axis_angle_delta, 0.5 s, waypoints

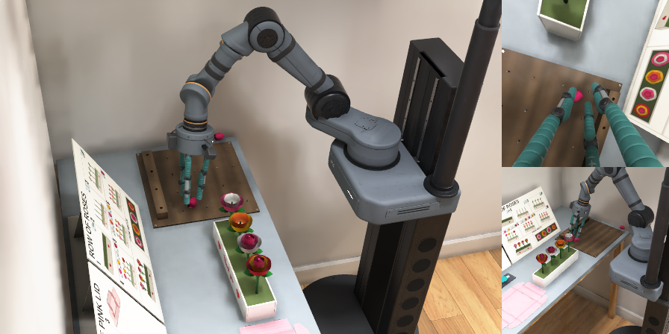R 544 -81 54, 13 24 -96, 48 84 27, 37. Base. Camera 821 1331 1332, -23 -74 -63, -96 27 5

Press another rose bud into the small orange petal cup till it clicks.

position: 0.6 0.5 -0.1; rotation: -0.89 0.46 0.00 21.0
base: 0.0 0.0 0.0
